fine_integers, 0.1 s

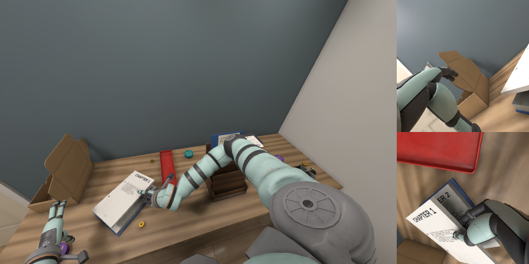R 476 -45 71, 85 53 -8, -11 3 -99, 2, tips 12 32 104, 19 45 105, 6 46 105. L 501 186 100, 64 -6 -77, -76 7 -64, 81, tips 13 26 95, 18 -104 95, 3 -104 96. Base. Camera 109 -52 645, 62 -49 -61, -59 -81 5
47555,-4497,7060,-14497,8861,-7030,170,1172,3166,10397,1861,4545,10503,585,4647,10520,50146,18617,10007,-17416,19077,-6940,8060,1317,2550,9469,1761,-10386,9476,320,-10436,9598,0,0,0

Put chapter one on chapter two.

47568,-4425,6715,-14404,8912,-6945,0,1839,6697,8235,1553,2683,9513,348,2808,9416,50150,18640,10003,-17408,19076,-6930,8060,1321,2571,9457,1768,-10338,9543,315,-10438,9593,-8,12,0
